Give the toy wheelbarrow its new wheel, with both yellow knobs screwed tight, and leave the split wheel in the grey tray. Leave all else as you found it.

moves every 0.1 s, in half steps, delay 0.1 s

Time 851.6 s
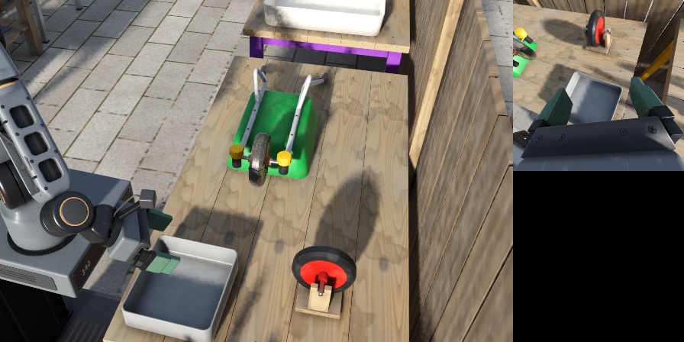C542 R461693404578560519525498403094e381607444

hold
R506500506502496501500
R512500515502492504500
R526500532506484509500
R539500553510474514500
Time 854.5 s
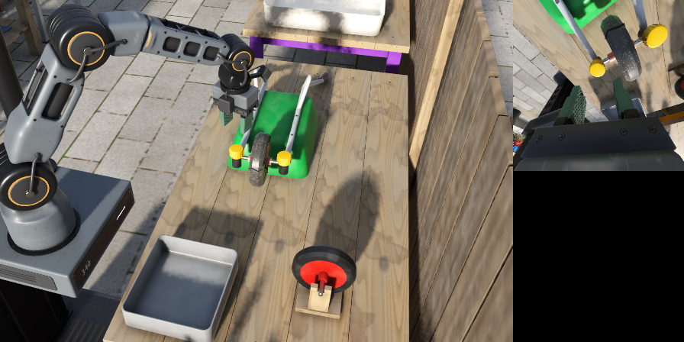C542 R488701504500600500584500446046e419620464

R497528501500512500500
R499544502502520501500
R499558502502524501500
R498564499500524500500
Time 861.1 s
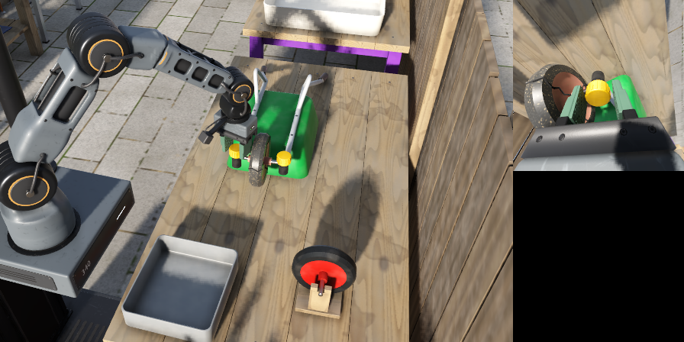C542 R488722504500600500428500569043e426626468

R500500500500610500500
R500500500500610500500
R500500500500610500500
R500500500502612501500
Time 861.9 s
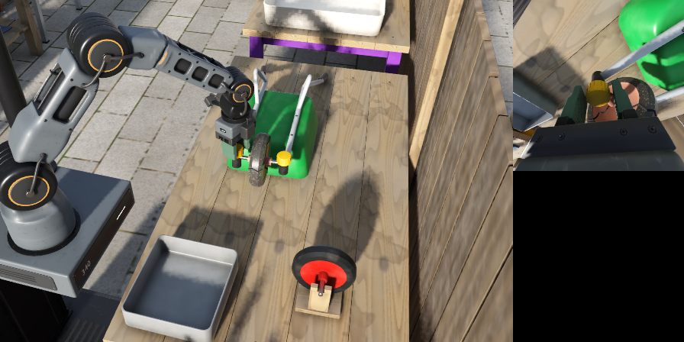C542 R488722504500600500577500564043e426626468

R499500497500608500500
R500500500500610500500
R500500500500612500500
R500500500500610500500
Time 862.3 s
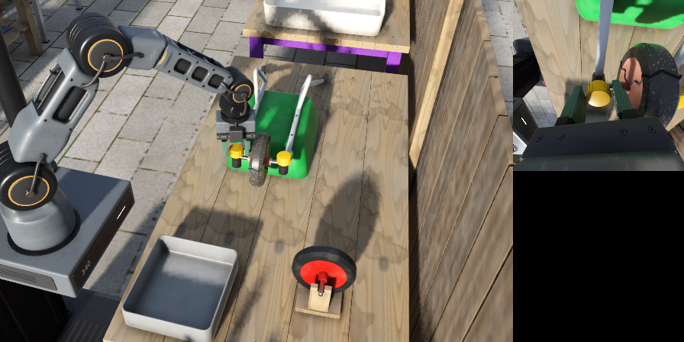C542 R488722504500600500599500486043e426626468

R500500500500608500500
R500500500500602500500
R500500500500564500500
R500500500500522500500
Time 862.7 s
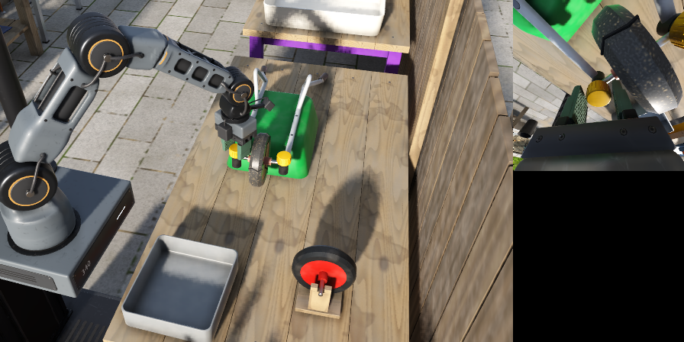C542 R488722504500600500568500427043e426626469

hold
R500500500500500500481
hold
hold
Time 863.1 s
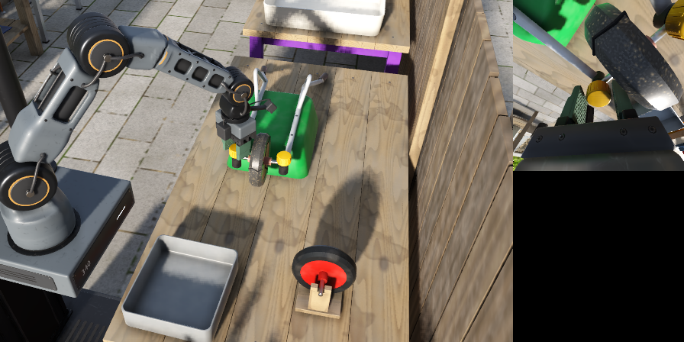C542 R488722504500600500567500426038e426626469

hold
hold
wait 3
R500498500500454500500
R500498500500406500500
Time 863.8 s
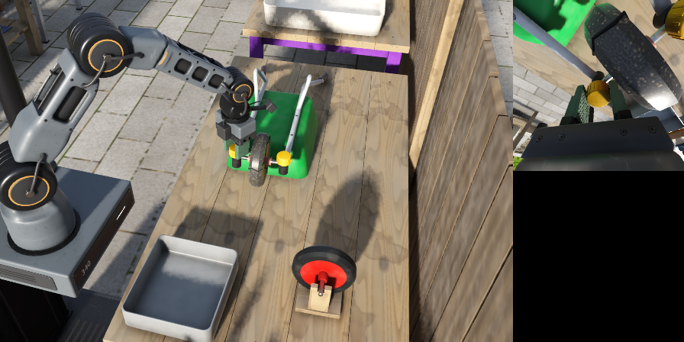C542 R488722504500600500570500429034e426626469

R500498500500392500500
R500498500500390500500
R500498500500388500500
R500498500500390500500
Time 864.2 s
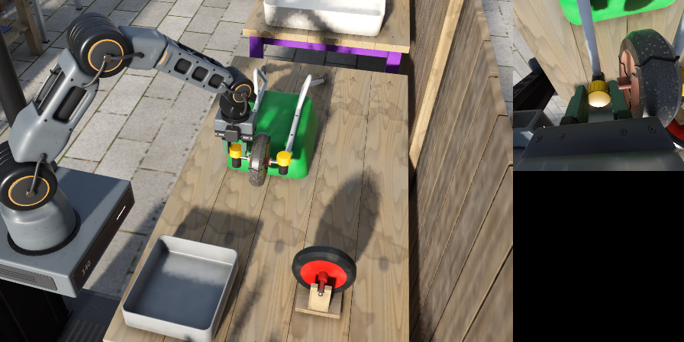C542 R488722504500600500600500503034e426626469

R500498500500390500500
R500498500500390500500
R500498500500390500500
R500498500500390500500
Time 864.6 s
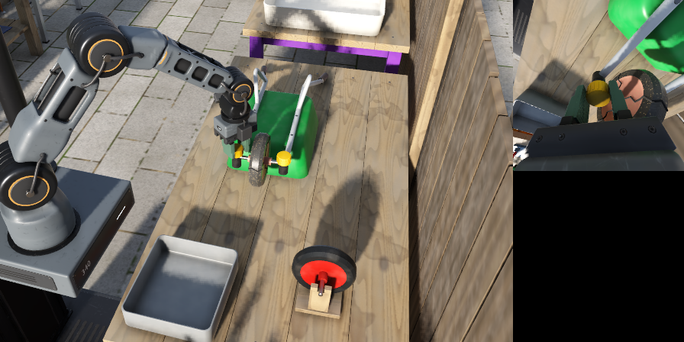C542 R488722504500600500565500576034e426626468

R500498500500390500500
R500498500500390500500
R500498500500390500500
R500498500500388500500
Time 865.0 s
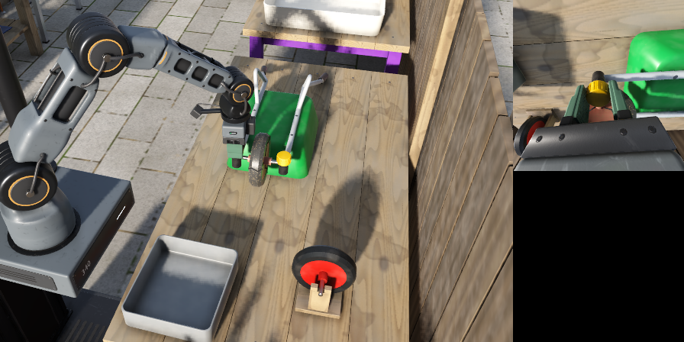C542 R488722504500600500487500599034e426625468

R500498500500390500500
R500498500500390500500
R500498500500390500500
R500498500500390500500
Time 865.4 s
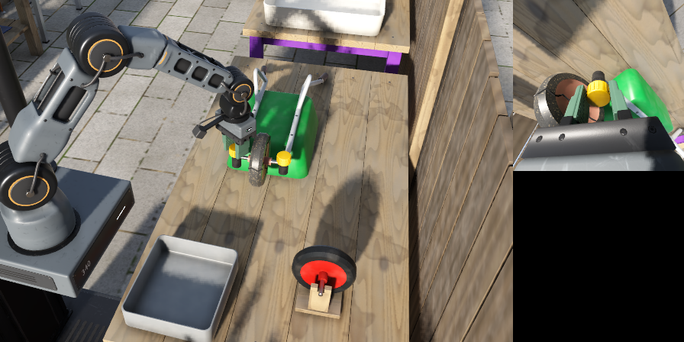C542 R488721504500600500418500557034e426625468

R500498500501390498500
R500498500501390498500
R500498500500392500500
R500498500500392500500
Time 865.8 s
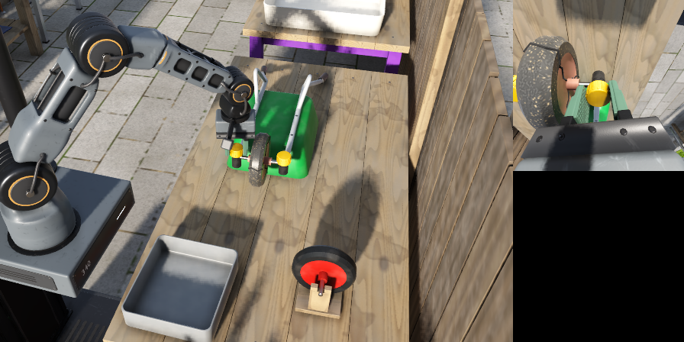C542 R488721504500600500403500477034e426625468

R500498500501388498500
R500498500501390498500
R500498500501390498500
R500498500501390498500
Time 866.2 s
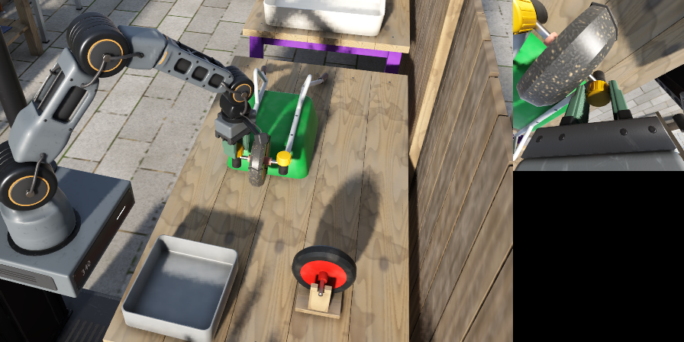C542 R488721504499600500452500412034e426625468

R500498500501390498500
R500498500501398498510
R500498500501436498509
R500498500501476498500
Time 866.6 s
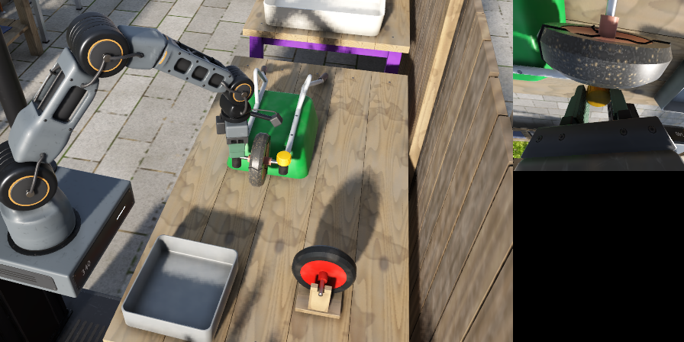C542 R488721504499600500526500403034e426625468

hold
hold
hold
R500502500500508500500
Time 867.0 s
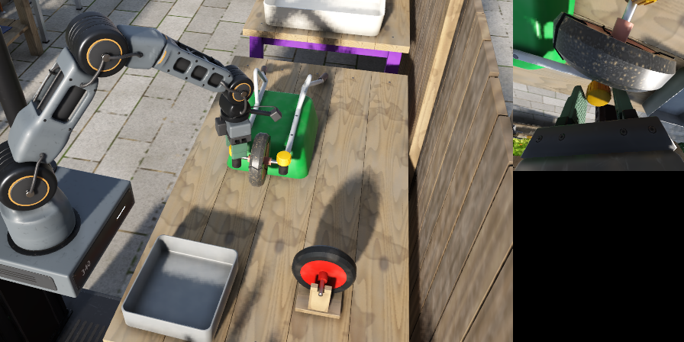C542 R488721504500600500531500405043e426625468

R500500500500548500500
R500500500500588500500
R500500500500606500500
R500500500502608501500
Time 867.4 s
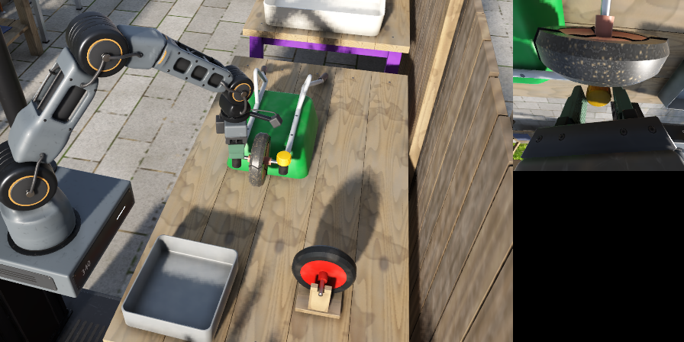C542 R488721504500600500486500401043e426625468

R500500500502610501500
R500500500500610500500
R500500500500610500500
R500500500500612500500
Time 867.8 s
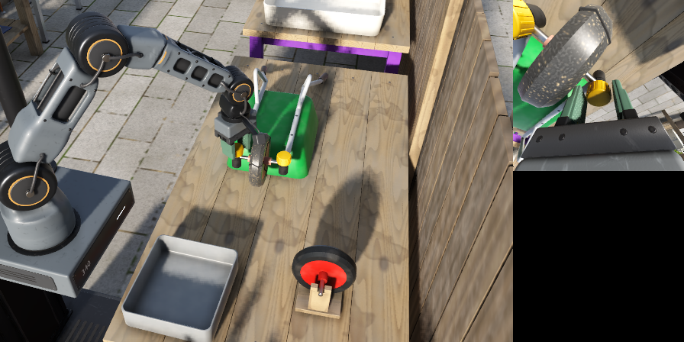C542 R488721504500600500417500444043e426625468

R499500497500612500500
R500500500502608501500
R500500500502610501500
R500500500499610502500
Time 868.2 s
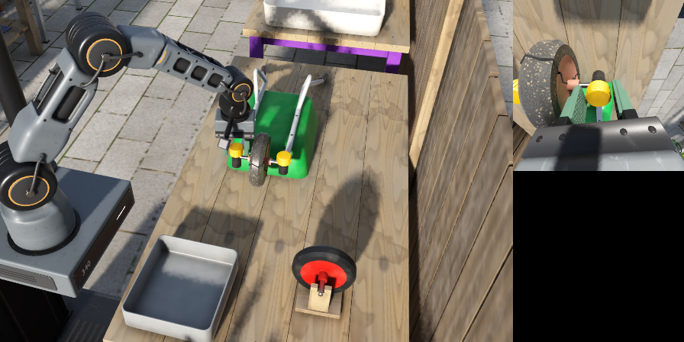C542 R488721504500600500403500524043e426625468

R500500500499610502500
R500500500500608500500
R500498500500610500500
R500498500500612500500
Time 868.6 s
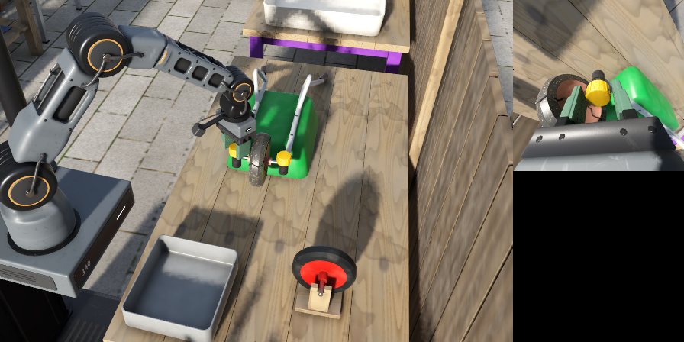C542 R488721504500600500453500588043e426625468

R500500500500610500500
R498500499500610500500
R498500499501610498500
R500500500501610498500
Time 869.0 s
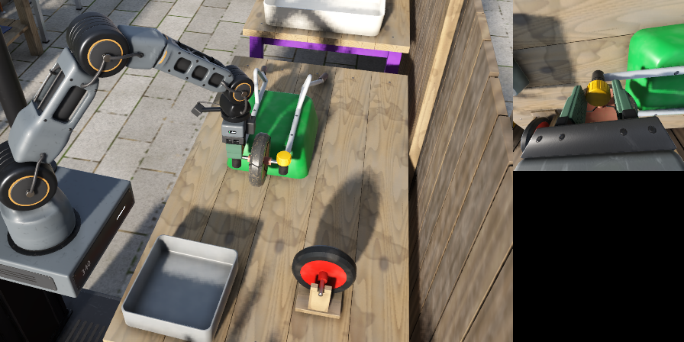C542 R488721504500600499534501594043e426625468

R500500500502610501500
R500500500502610501500
R501500498500612500500
R500500500500610500500
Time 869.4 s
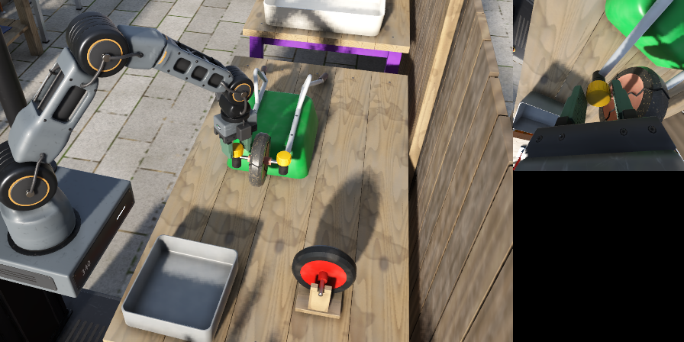C542 R488721504500600500592500538043e426625468

R500500500500610500500
R500500500500610500500
R500500500500610500500
R500500500500602500500
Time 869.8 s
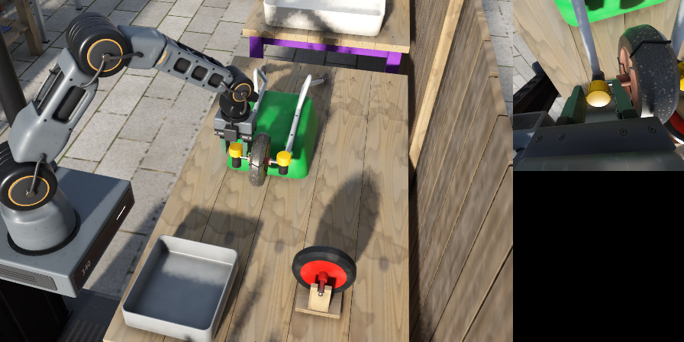C542 R488721504500600500590500457043e426625468

R500498500500564500500
R500498500500522500500
R500500500
R500500500500500500481
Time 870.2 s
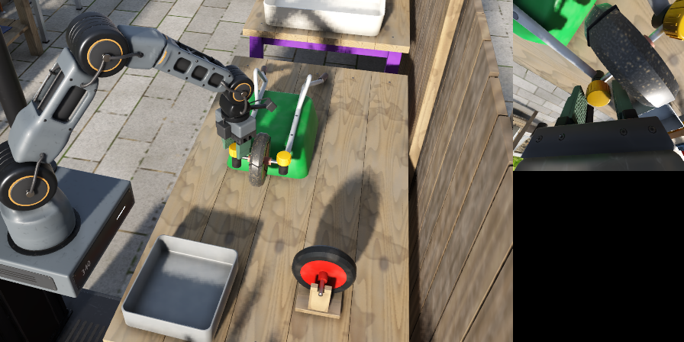C542 R488721504500600500567500426043e426625468

hold
hold
hold
hold
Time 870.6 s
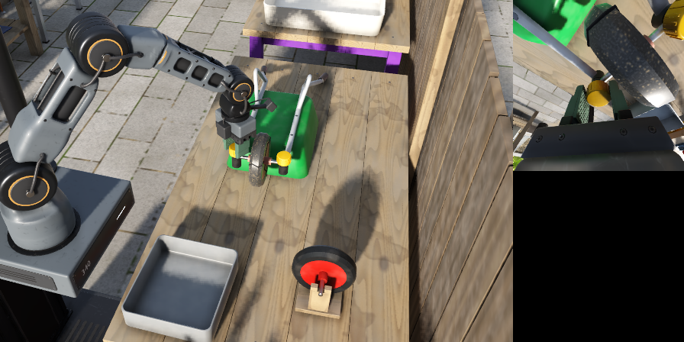C542 R488721504500600500567500426034e426625468

hold
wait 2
R500500500500452500500
R500500500500406500500
R500500500500392500500
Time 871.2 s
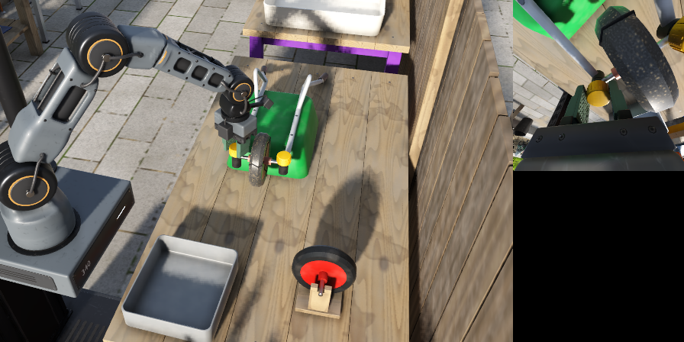C542 R488721504500600500588500453034e426625468

R500500500500392500500
R500500500500390500500
R500500500500390500500
R500500500500390500500
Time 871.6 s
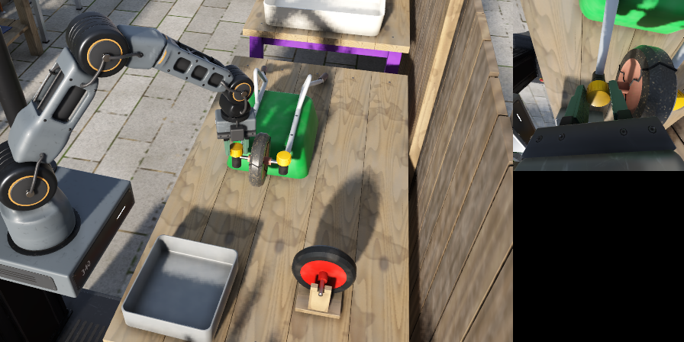C542 R488721504500600500594500533034e426625468

R500500500500390500500
R500500500500390500500
R500500500500390500500
R500500500500390500500
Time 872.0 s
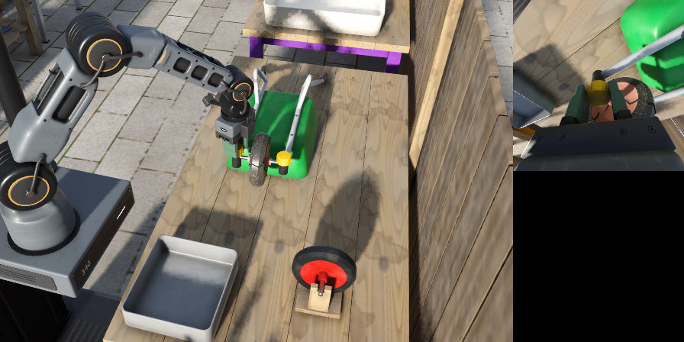C542 R487721504500600500538500592034e426625468

R500500500500390500500
R500500500500388500500
R500500500500388500500
R500500500500392500500
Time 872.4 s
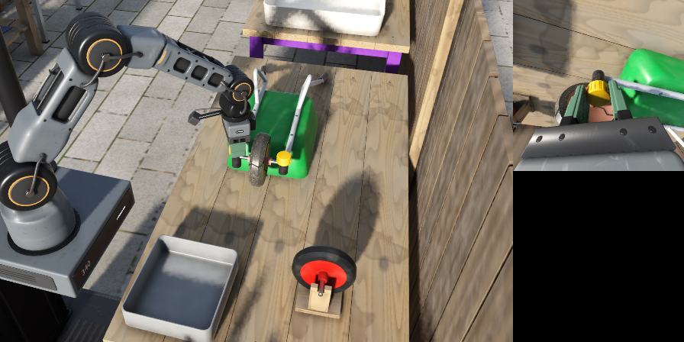C542 R487721504500600500457500590034e426625468

R500500500500390500500
R500500500501390498500
R500500500501390498500
R500500500498390499500
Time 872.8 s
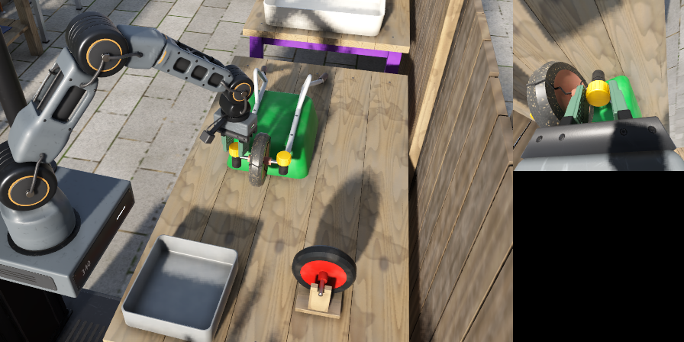C542 R488721504500600500404499529034e426625468

R500500500498388499500
R500500500501388498500
R500500500501388498500
R500500500499390497500
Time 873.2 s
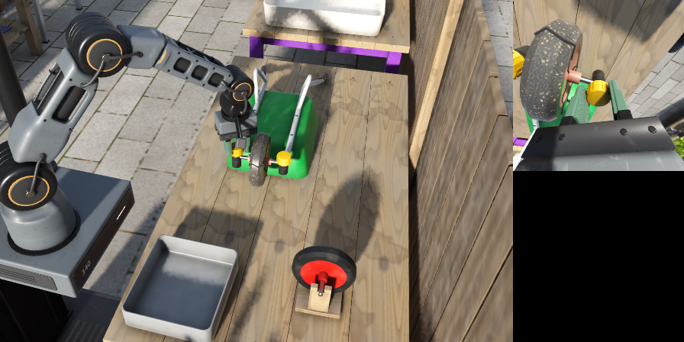C542 R488720504499600500414499448034e426625468

R500500500501390498500
R500500500501390498500
R500500500501390498500
R500500500501390498500
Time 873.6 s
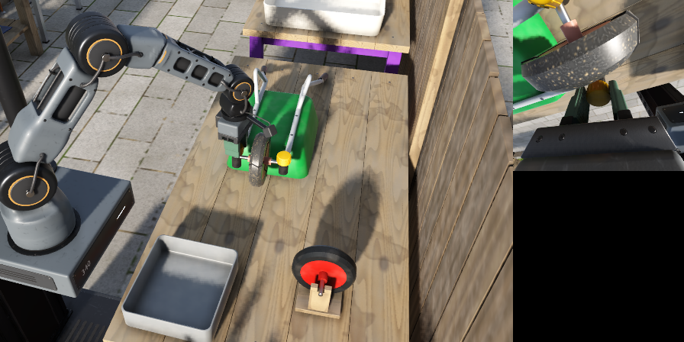C542 R488720504500600500481500402034e426625468

R500500500501396498510
R500500500500436500509
R500500500500478500500
hold
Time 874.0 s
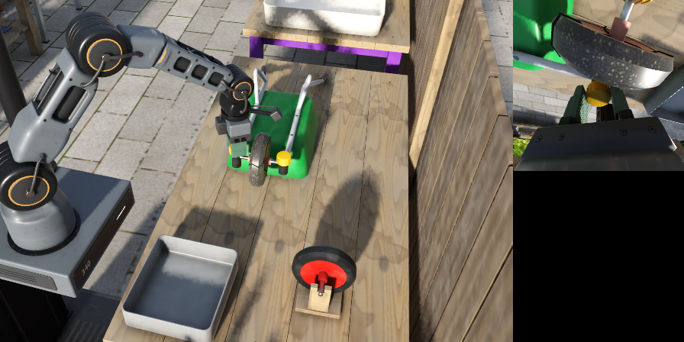C542 R488720504500600499530500405044e426625468

R500500500501508498500
R500500500501546498500
R500500500502588501500
R500500500502606501500
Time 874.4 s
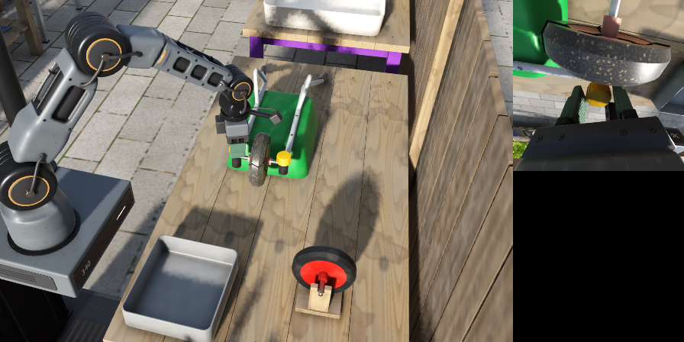C542 R488720504500600500496500400043e426625468

R500500500500610500500
R500498500500608500500
R500498500500610500500
R501500498500610500500
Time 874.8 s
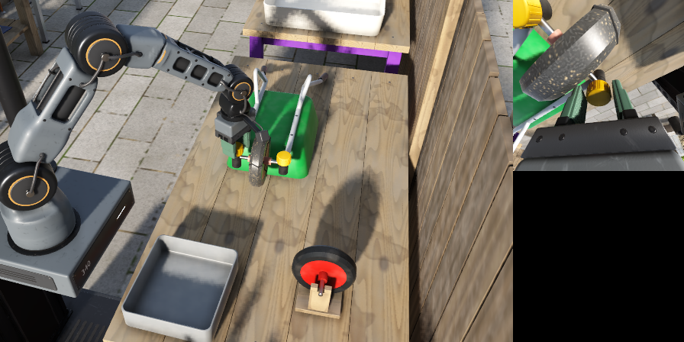C542 R488720504500600500423500436043e425625468

R500500500500602500500
R500500500502562501500
R500500500502522501500
hold
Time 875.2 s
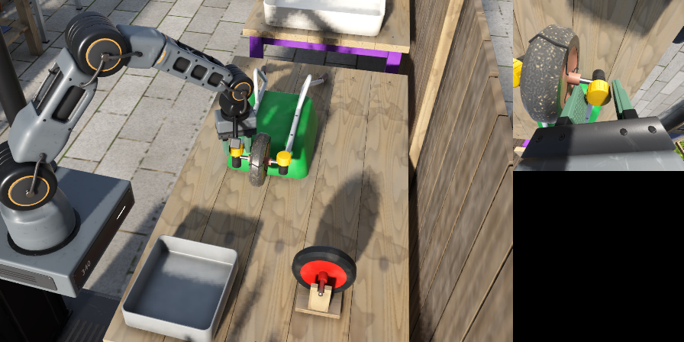C542 R488720504500600501402500479043e426625468

R500500500500500500481
hold
hold
hold
hold
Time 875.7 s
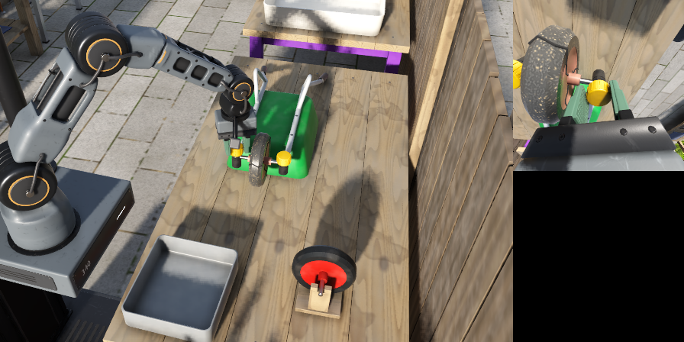C542 R488720504500600501402500479034e426625468

hold
R500500500500492500500
R500500500498454499500
R500500500498412499500
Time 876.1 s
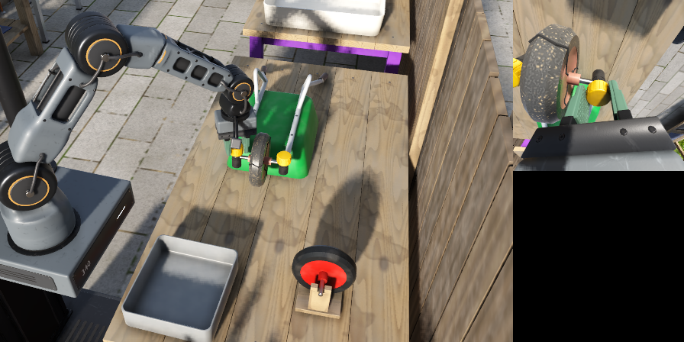C542 R488720504500600500406500465034e426625468

R500500500500394500500
R500500500500390500500
R500500500498390499500
R500500500498390499500
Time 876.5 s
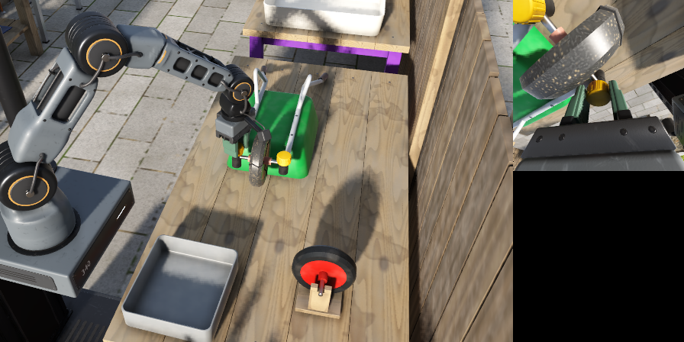C542 R488720504500600500462500408034e426625468

R500500500500390500500
R500498500500396500500
R500490500500436500500
R500482500500478500500
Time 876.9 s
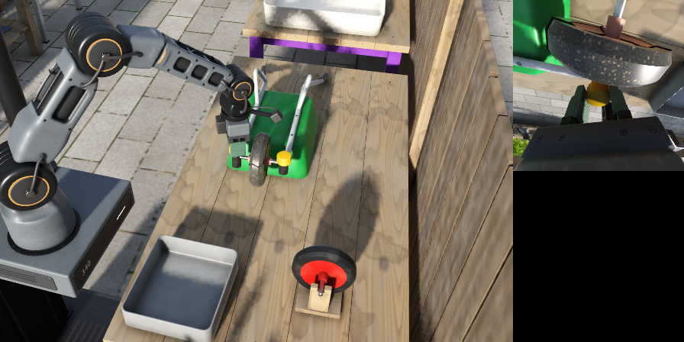C542 R488719504499600500529500404034e425625468

R500486500
hold
hold
R498480499500502500500
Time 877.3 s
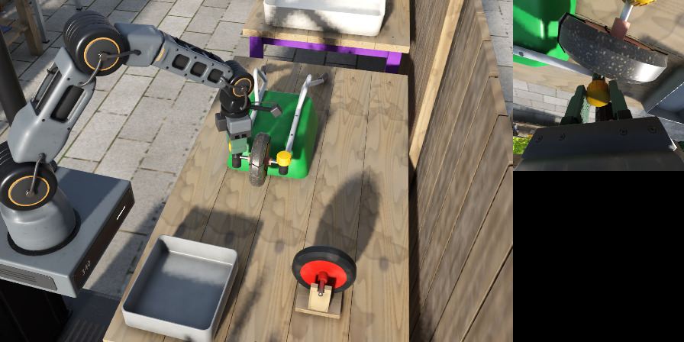C542 R488718504499600500530500405034e425624468

R496464495500508500500
R483466482500536500500
R468480469500564500500
R463498465500580500500
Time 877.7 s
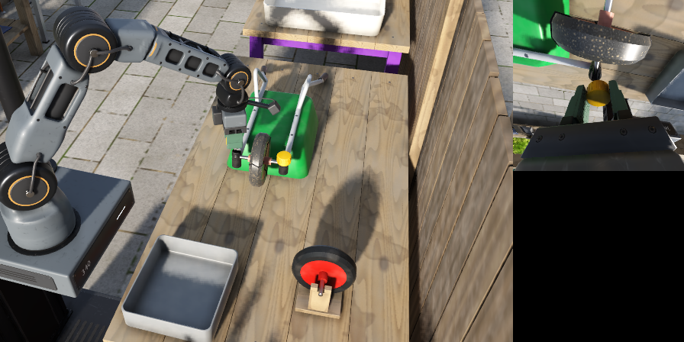C542 R484711501500600500504500400034e420620464

R463518465500590500500
R470534470500592500500
R473542472500594500500
R478548478499594502500
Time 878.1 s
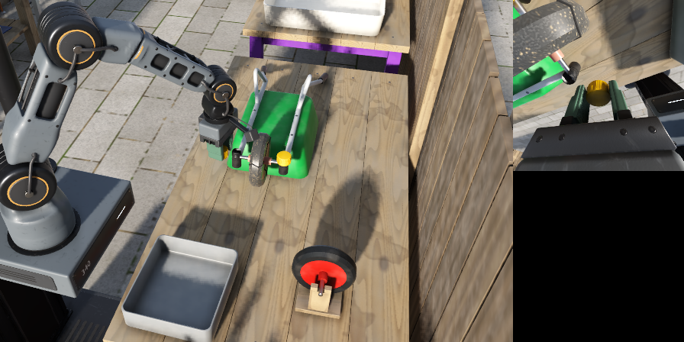C542 R477718494500600500440500420034e417617461

R482552483499594502500
R487554487500592500500
R491554489501592498500
R493556493500592500500
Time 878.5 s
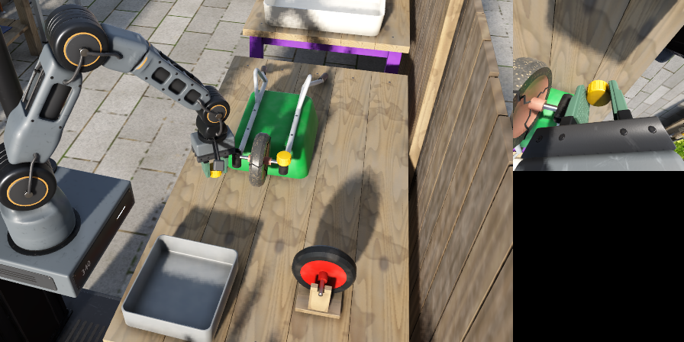C542 R474729491500600500402500479034e420620463

R493558496502592501500
R495558497500594500500
R496558495500592500500
R498564496500584500500
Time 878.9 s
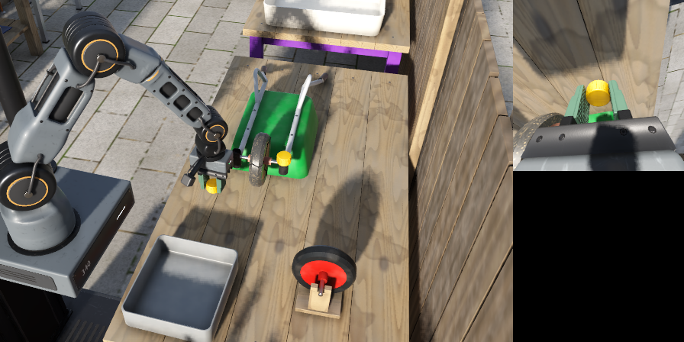C542 R473743490500600500412500547034e427625466

R499568497500568500500
R500560500500540500500
R500544500501514498514
R498522499
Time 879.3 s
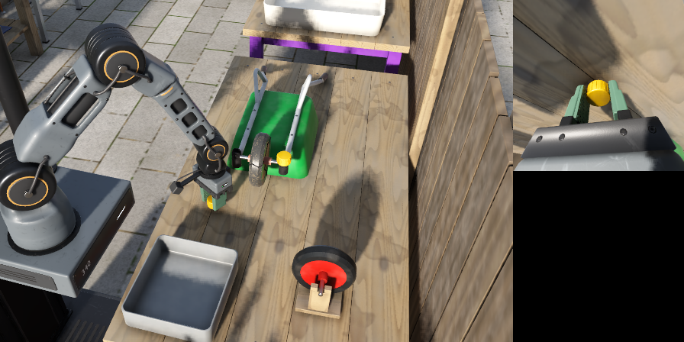C542 R473755490500600500432500573034e434632469

hold
hold
hold
hold
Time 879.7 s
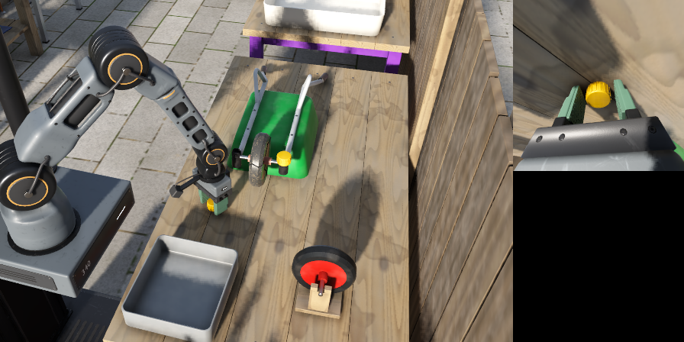C542 R472756489500600500432500573048e434633470

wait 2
R500476500
R502450501500502500500
R503428499503514495500
R507416500508530488500
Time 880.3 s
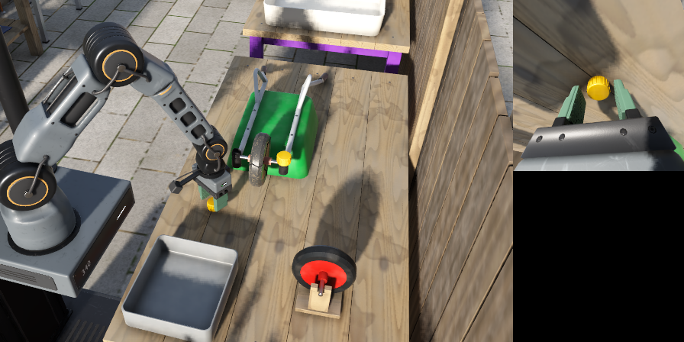C542 R473749489501600500433500575048e429627467

R512414496514552483500
R519420496518572481500
R522430496524582482500
R526434498527584485500
